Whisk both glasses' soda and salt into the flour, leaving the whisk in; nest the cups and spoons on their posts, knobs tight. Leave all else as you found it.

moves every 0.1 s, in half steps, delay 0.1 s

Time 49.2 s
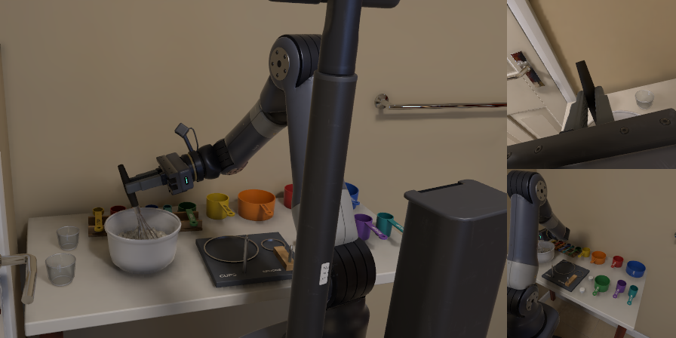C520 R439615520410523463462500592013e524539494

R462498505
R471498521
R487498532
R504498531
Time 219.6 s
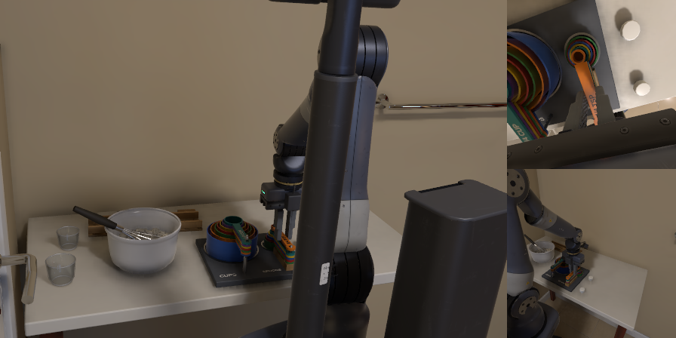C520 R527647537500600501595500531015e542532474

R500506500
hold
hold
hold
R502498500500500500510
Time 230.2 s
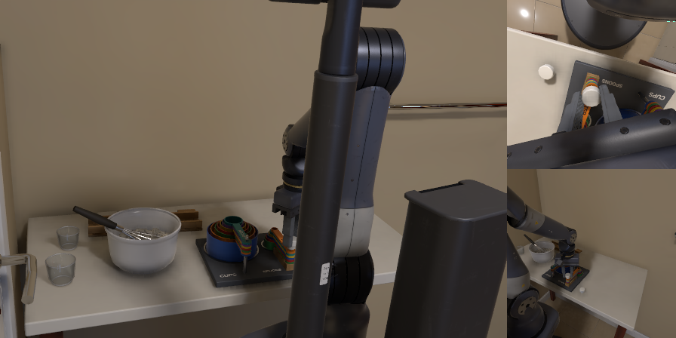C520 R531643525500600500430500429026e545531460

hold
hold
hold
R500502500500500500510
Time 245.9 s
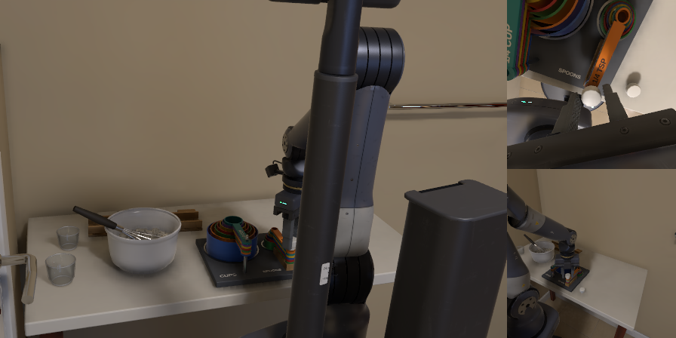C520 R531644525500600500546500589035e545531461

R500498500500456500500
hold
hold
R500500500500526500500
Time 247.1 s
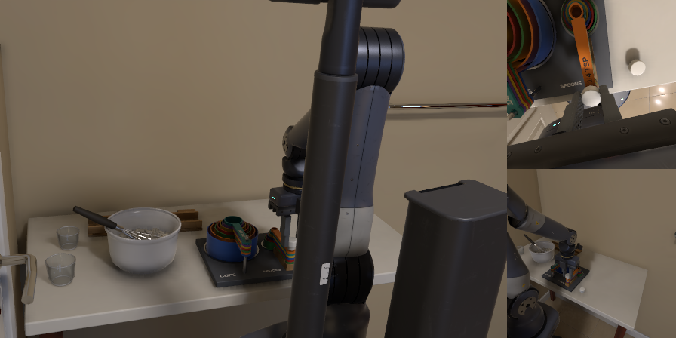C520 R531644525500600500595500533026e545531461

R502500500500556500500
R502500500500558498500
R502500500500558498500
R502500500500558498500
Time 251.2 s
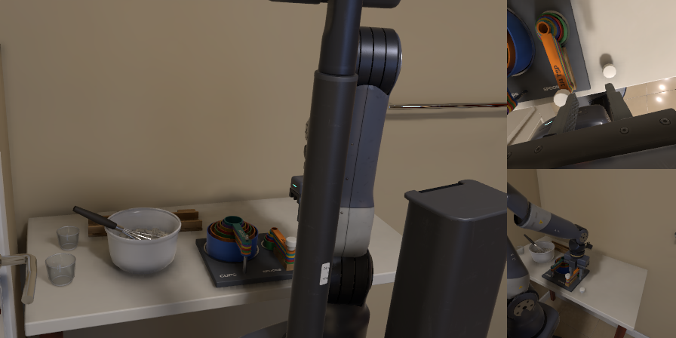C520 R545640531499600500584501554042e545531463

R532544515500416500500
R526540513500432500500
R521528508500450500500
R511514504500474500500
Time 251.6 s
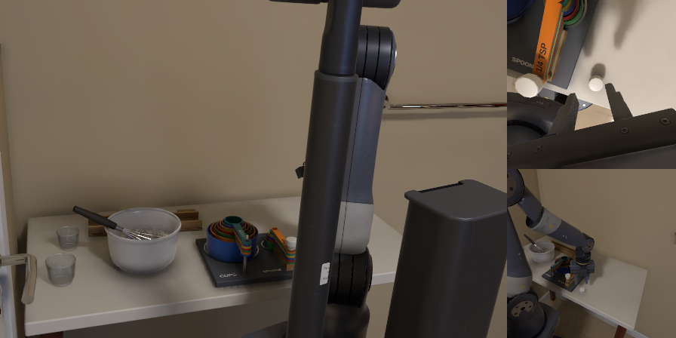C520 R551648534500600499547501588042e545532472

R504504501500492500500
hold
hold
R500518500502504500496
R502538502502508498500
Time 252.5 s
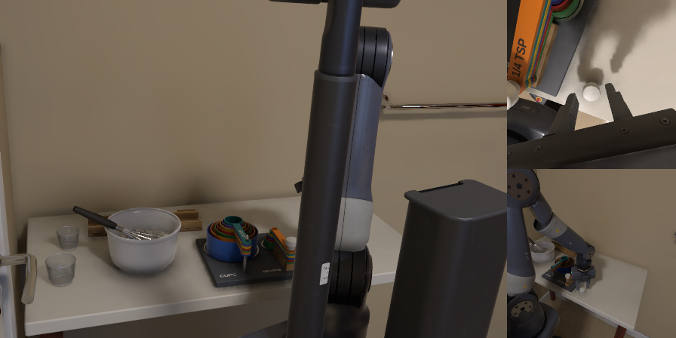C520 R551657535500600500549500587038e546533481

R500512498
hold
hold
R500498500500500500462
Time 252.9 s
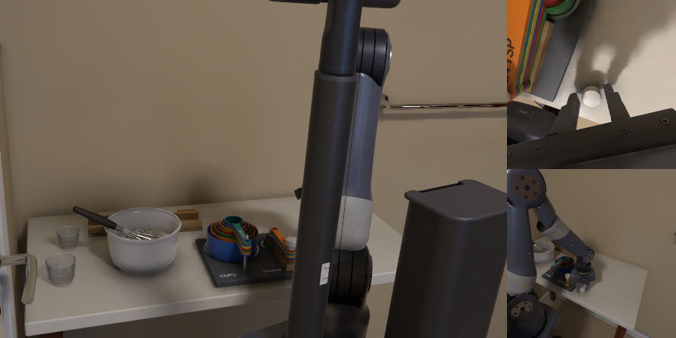C520 R551660534500600500550500587038e547534483

hold
hold
hold
hold
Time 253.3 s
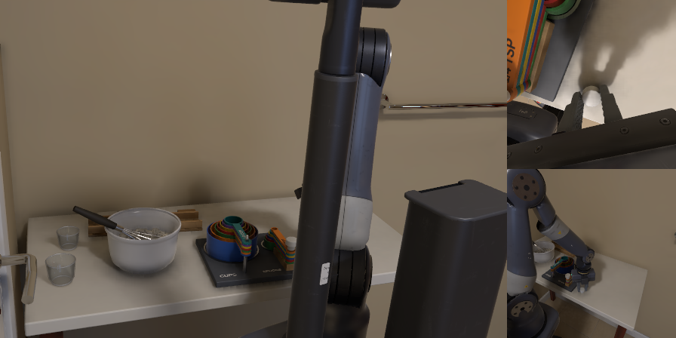C520 R551660535500600500550500587026e547534483

hold
R500486500
R498468500500496500500
R483442494500472500500
R464422487500442500500
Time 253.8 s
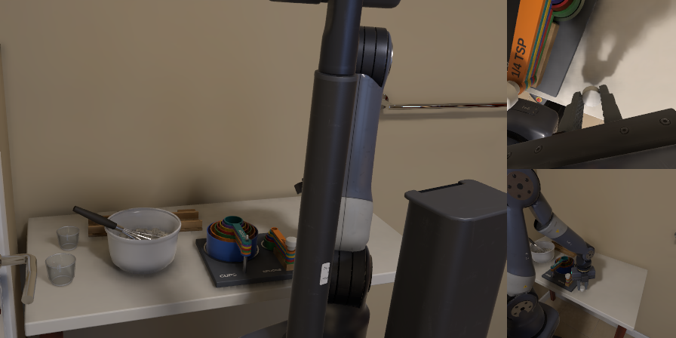C520 R550653534500600500542500591026e546532476

R449408479500418500500
R440410476500402502500
R436434475498396502500
R434460474498394502500
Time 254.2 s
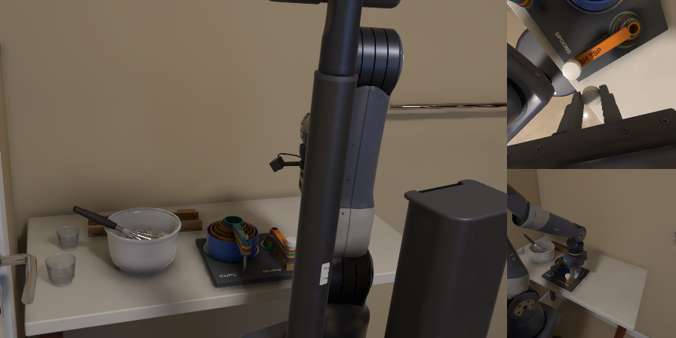C520 R537635529501600500475500597026e545532457

R434476474498394502500
R436480475500394502500
R435482477500394500500
R433482476500394500500
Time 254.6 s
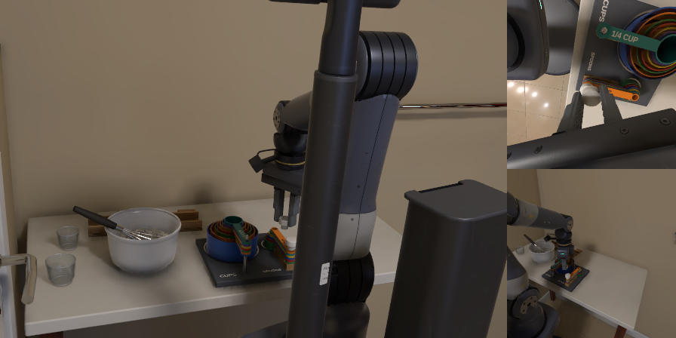C520 R523630524501600500413501550026e548532453

R433480476498392502500
R437482477498398502500
R449486481500416502500
R462488486500436502500
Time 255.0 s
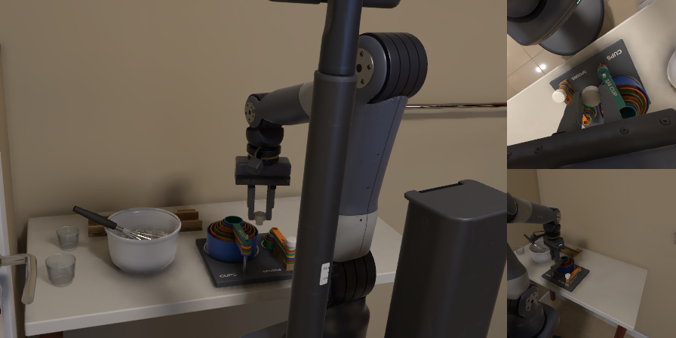C520 R509626518501600501402501478026e551532453

R479494492500466500500
R494498499500490500500
hold
R502500500
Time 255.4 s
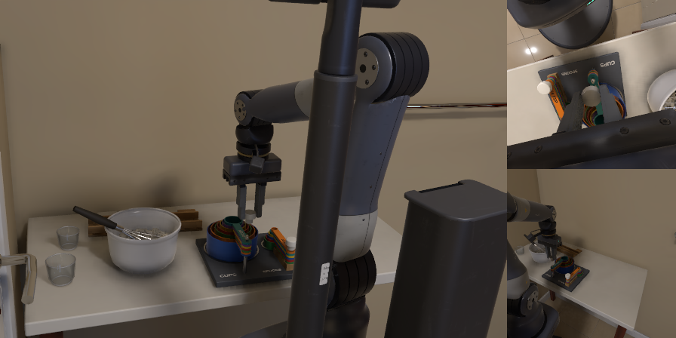C520 R506625517501600501407501464026e551532453

hold
hold
R500502500
R498506500498500502500
R498510500
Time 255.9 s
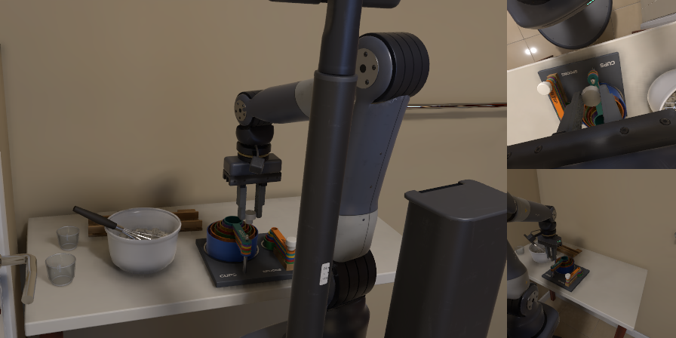C520 R506626517501600501407501464026e551532454

R498510500
R500510498
R500510498
R502510500
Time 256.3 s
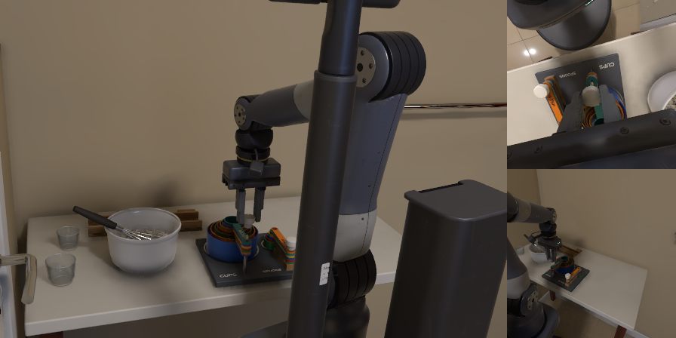C520 R506628517500600500407500464026e550532455

R500510502
R500510502
R502510500
R502510500
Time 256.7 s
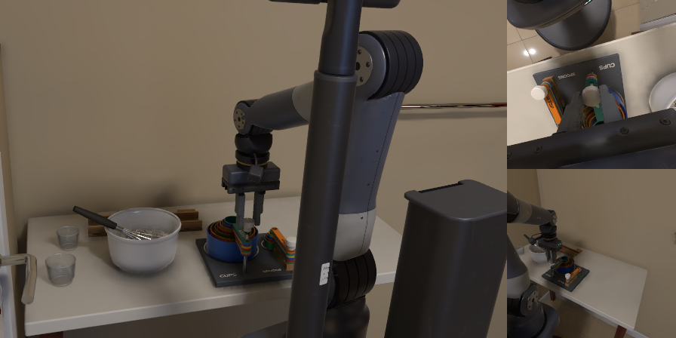C520 R506630517500600500407500464026e549532456

R500510500
R500508500
R502506500
R502506500
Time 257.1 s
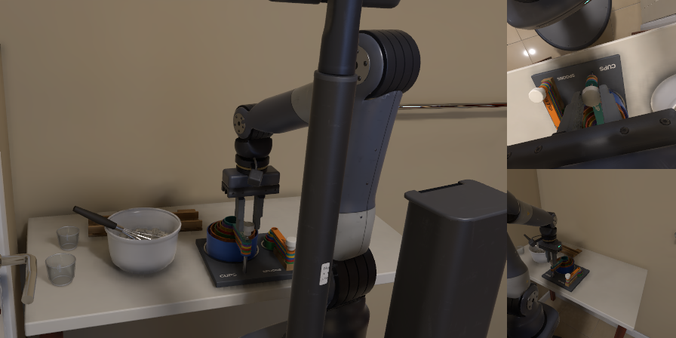C520 R506632517500600500407500464026e549532457

R500506500
R500506500
hold
R502504500
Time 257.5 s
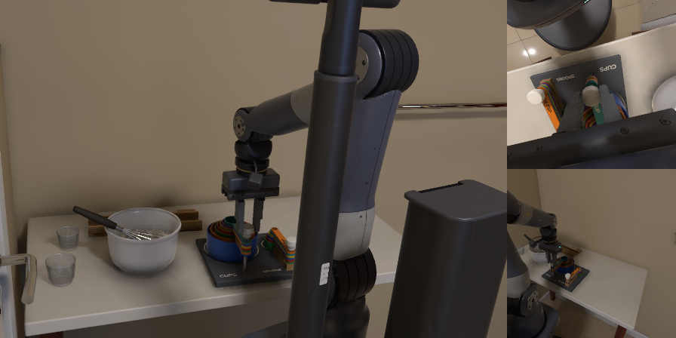C520 R506633517500600500407500464026e548532457

hold
hold
hold
R500502502500548500500
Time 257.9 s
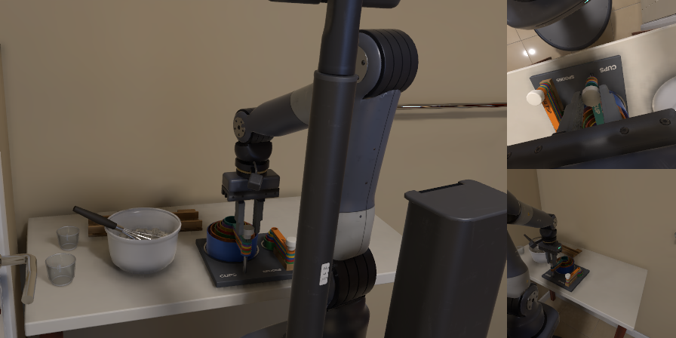C520 R506634517500600500407500464026e548532457

R500502502500598500500
R500502502500618498500
R500502502500620498500
R500502502500620498500
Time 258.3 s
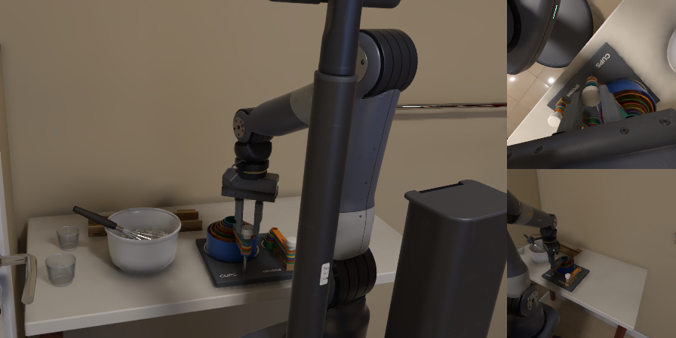C520 R506634517500600500405500530026e548532458

R500502502500622498500
R500502502500620498500
R500502502500620498500
R500502502500620498500
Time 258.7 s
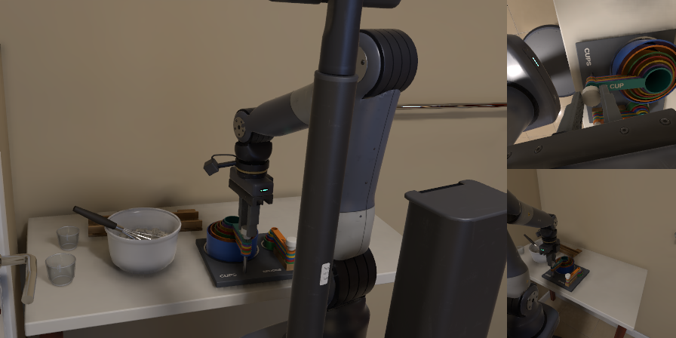C520 R506634517500600500475500597026e548532458

R500502502500618500500
R500502502500620500500
R500502502500622500500
R500502502500620500500
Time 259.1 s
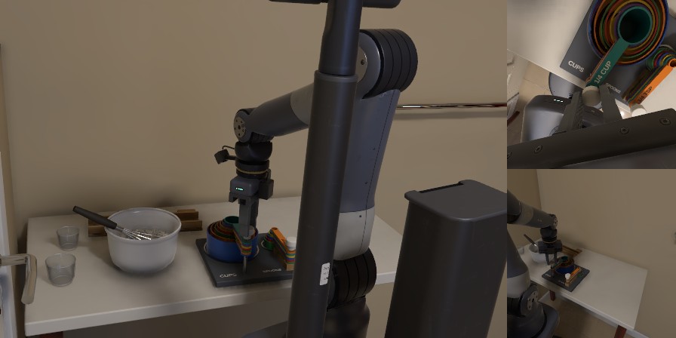C520 R506634517500600500560500580026e548532458

R500502502500618498500
R500502502500620498500
R500502502500620500500
R500502502502620498500
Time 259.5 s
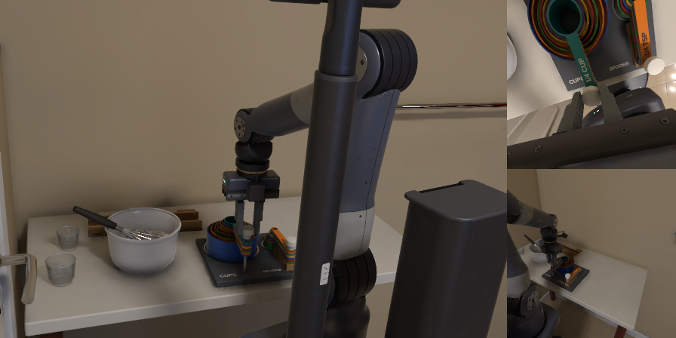C520 R506634517499600500599501516026e548532458

R500502502500620498500
R502502502500620498500
R502502502500620498500
R502502502500620498500
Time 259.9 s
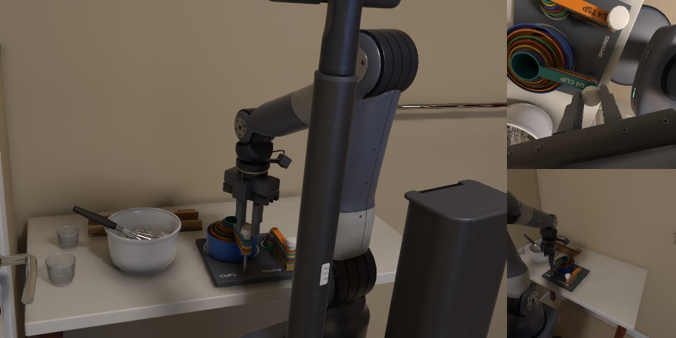C520 R506634517499600500567501426026e548532457

R502502502500620498500
R500502502500622498500
R500502502500620498500
R500502502500620498500
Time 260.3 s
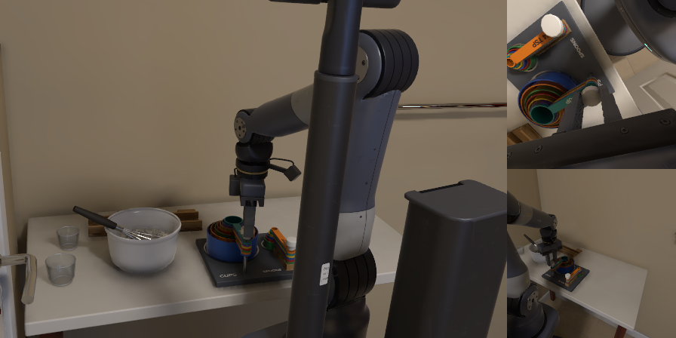C520 R506634517500600501484501401026e548532457

R500502502500612500500
R500502502500570500500
R502502502500526500500
hold
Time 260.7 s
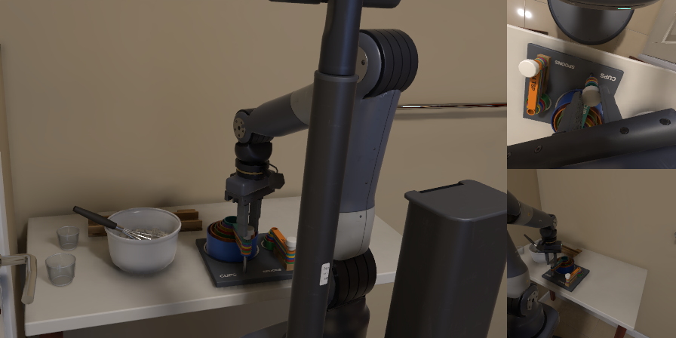C520 R506634517500600500436500423026e548532458

hold
R502500500
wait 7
R502500500500500500510
R502500500500500500509
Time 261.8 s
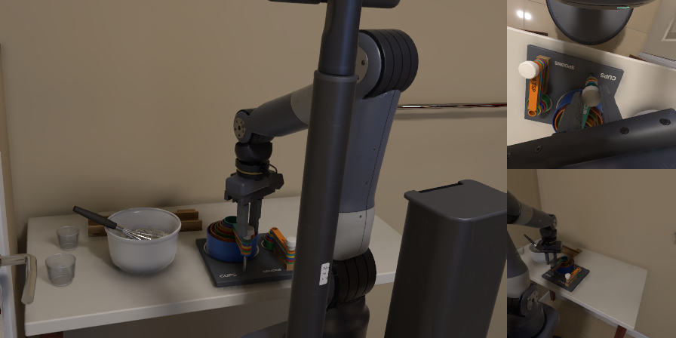C520 R506634517500600500436500423032e548532457

hold
R500500502500470500500
R500500502500422500500
R500502502500392500500
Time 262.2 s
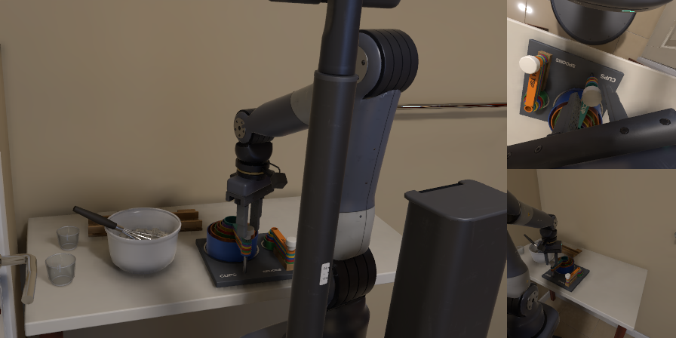C520 R506634517500600500450500414035e548532457

R500500500500382500500
R500500500500380502500
R500500500498380502500
R500500500498382500500
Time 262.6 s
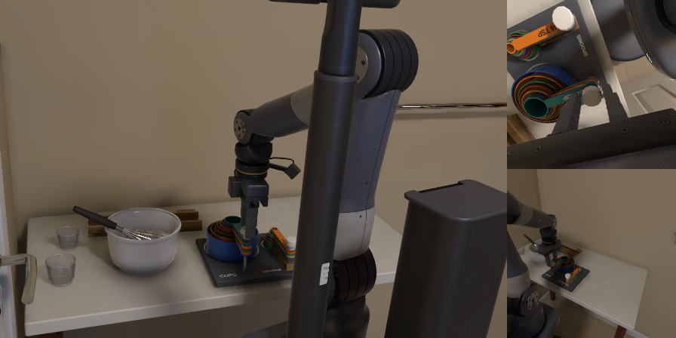C520 R506634517500600500544500410035e548532458

R500500502500382500500
R502500500500382502500
R502500500500382502500
R500500500500382500500
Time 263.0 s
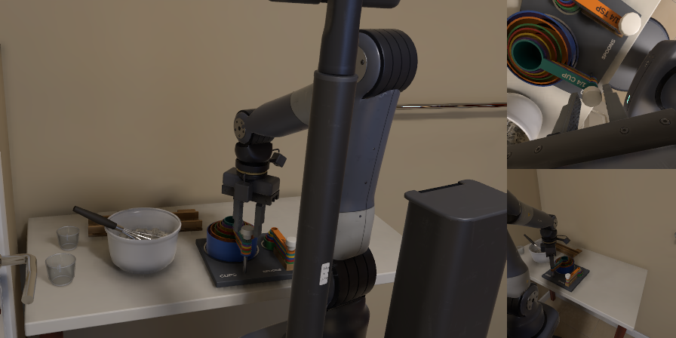C520 R506634517499600500597501478035e548532458

R500500500500382500500
R500498500498380500500
R502498500498382500500
R502500500500384502500
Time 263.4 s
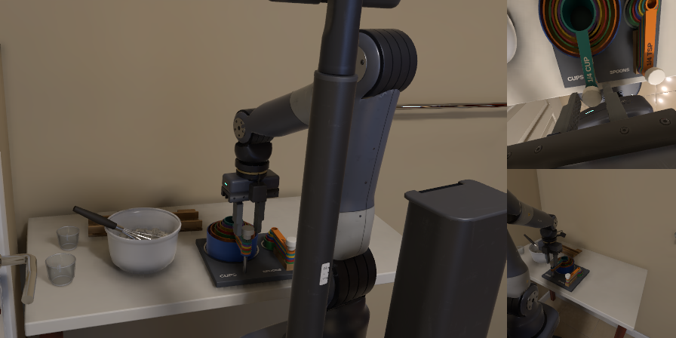C520 R506634517500600500579500562035e548532458

R500500500500382502500
R500500500500382500500
R500500502500382500500
R502500500500382500500
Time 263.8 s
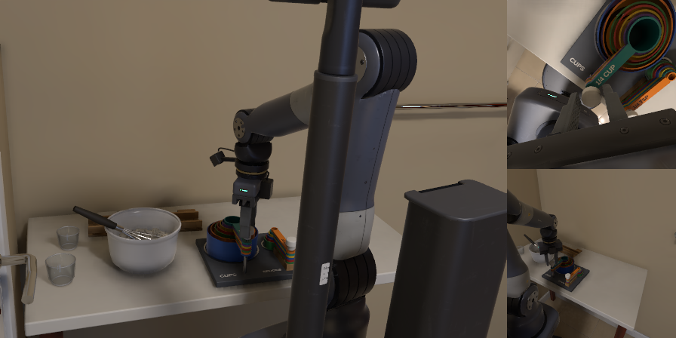C520 R506634517500600500502500600035e548532458

R502500500500382500500
R500500500498384502500
R500500502498384502500
R502500500500380500500
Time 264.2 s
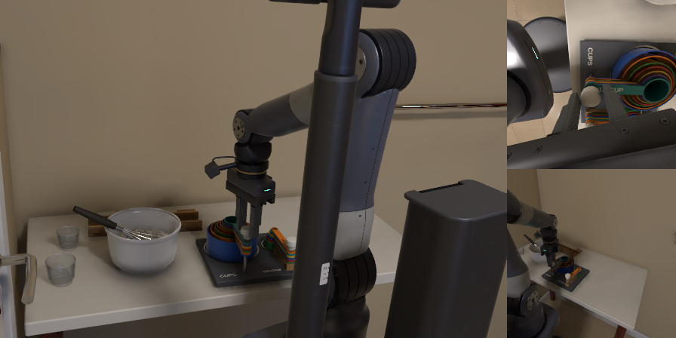C520 R506634517500600499425501566035e548532459

R502498500500380500500
R500498500500382502500
R500500502500382502465
R502500500500414500500
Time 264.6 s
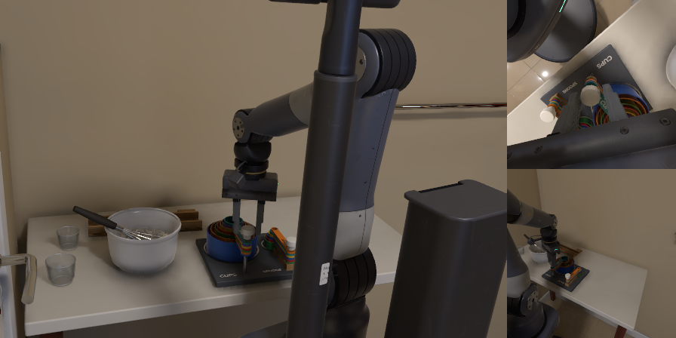C520 R506634517500600500400500494035e548532458

R502500500500460500500
hold
hold
R500500500500532500500
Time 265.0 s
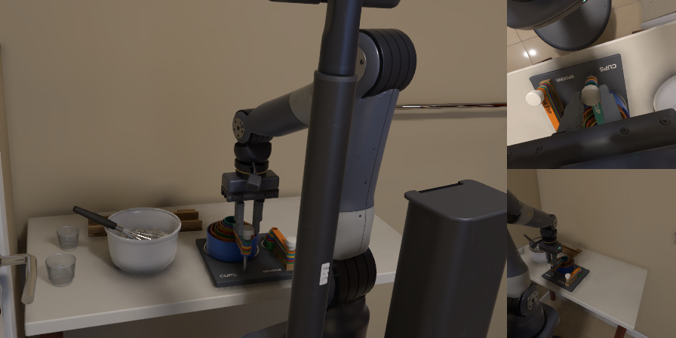C520 R506634517501600500406501466026e548532458

R500500500500578500500
R500500500500608500500
R500500500500618500500
R500500500500620500500
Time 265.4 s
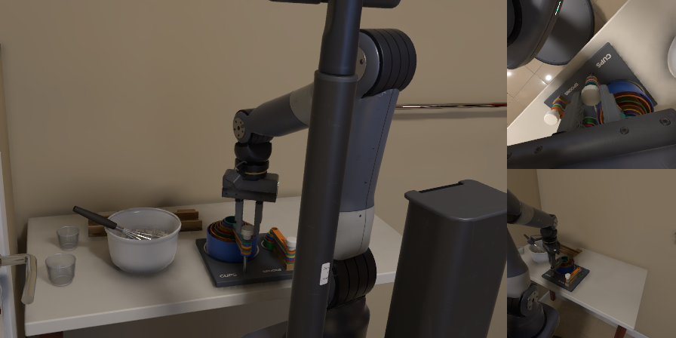C520 R506634517500600500406500535026e548532458

R498500500500618498500
R498500500500620498500
R498500500500620500500
R498500502500620500500
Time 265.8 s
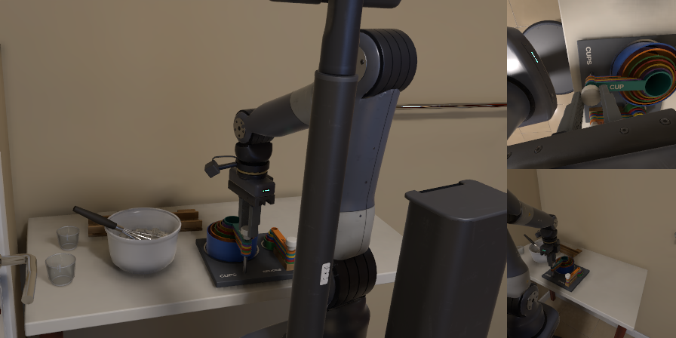C520 R506634517500600500458500591026e548532458

R496500501500620500500
R496500501500618500500
R495500503500620500500
R497500504502618500500
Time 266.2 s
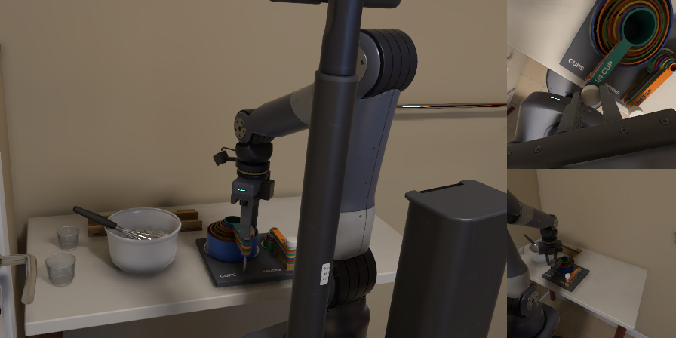C520 R506634517500600499553501584026e548532458

R497500504502620500500
R497500505502622500500
R497500505502618498500
R499500506502618498500
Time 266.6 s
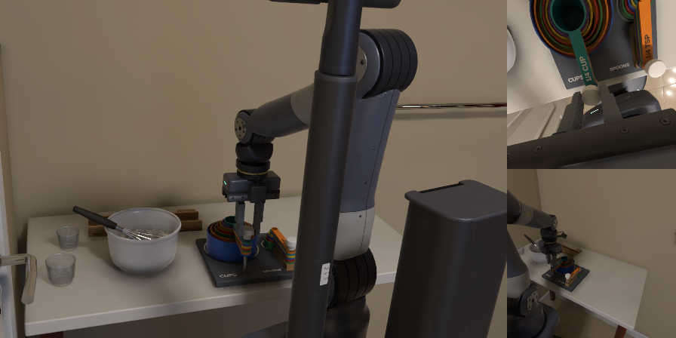C520 R506634517499600499599501512026e548532458

R499500506502620498500
R499500506502620498500
R501500506501620496500
R501500506501618496500
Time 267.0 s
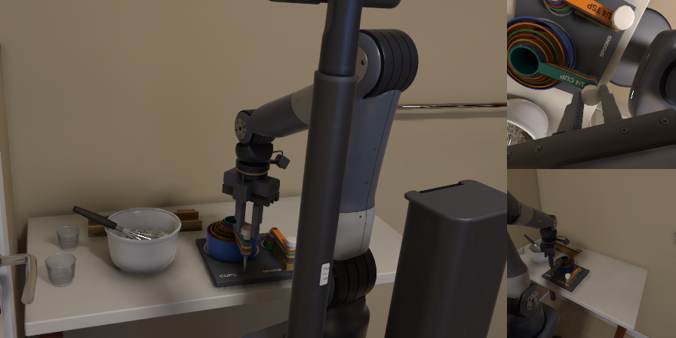C520 R506634517499600500571501430026e548532458

R501500504501618496500
R501500504500620498500
R501500504500620498500
R502500502500620498500
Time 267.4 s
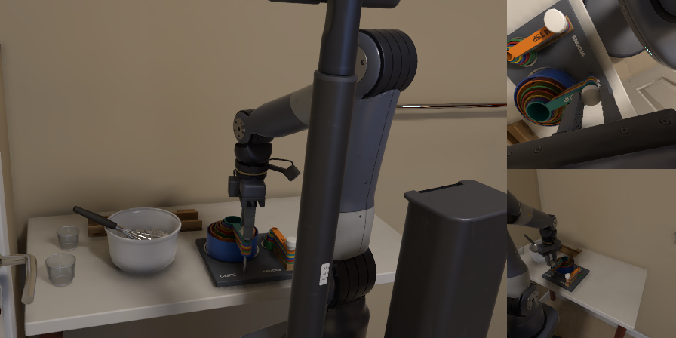C520 R506634517500600500491500400026e548532458

R502500502500620498500
R502500502500588498500
R502500502500542500500
hold
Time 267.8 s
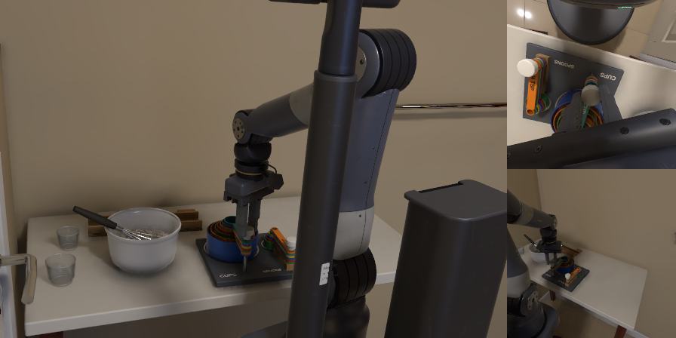C520 R506634517500600500434500425026e548532458

hold
R502500500500498500510
R502500500500498500509
hold
hold
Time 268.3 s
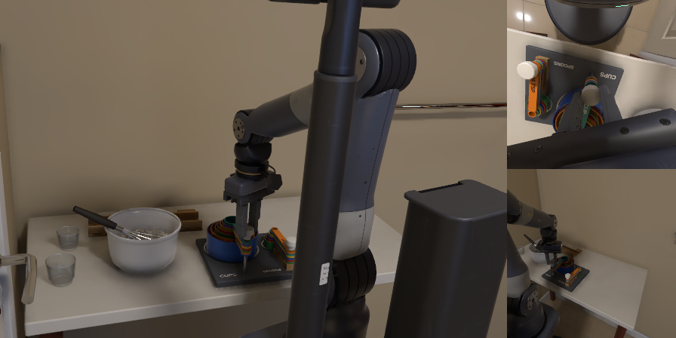C520 R506634517500600500434500424026e548532458

hold
hold
R500500500500490500500
R500500500500446500500
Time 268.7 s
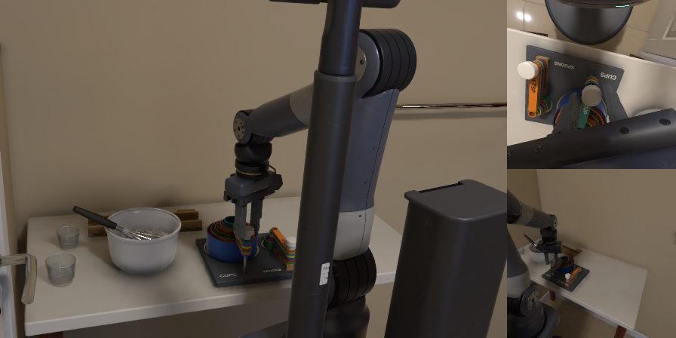C520 R506635517500600500435500424035e548532458

R500500502500404500500
R502500502500384500500
R502500500500382502500
R500500500500382502500
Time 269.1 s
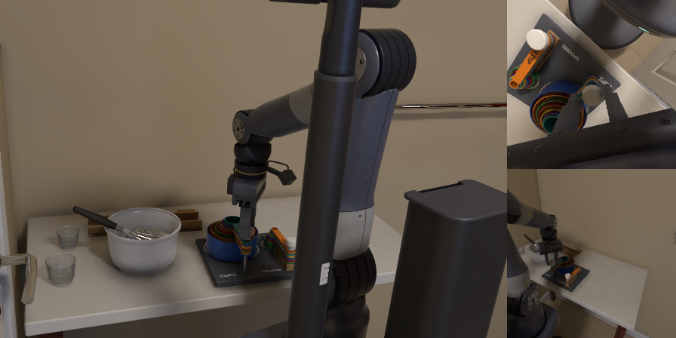C520 R506635517500600501499501400035e548532458

R500500500500382500500
R500500500500380500500
R502498500498380500500
R502498500498382500500
